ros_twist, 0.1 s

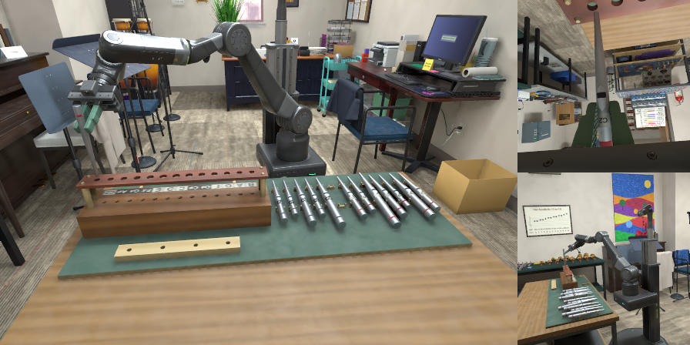R 466 -678 296, 84 -22 -50, 25 97 0, 14. Base. Camera 1214 -416 541, -85 19 -48, 22 98 0

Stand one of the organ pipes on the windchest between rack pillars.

twist: {linear: {x: 0.001, y: -0.012, z: -0.083}, angular: {x: 0.01, y: 0.00, z: -0.04}}
gripper: {position: 0.008}
cmd_vel: {linear: {x: 0.000, y: 0.000}, angular: {z: 0.00}}
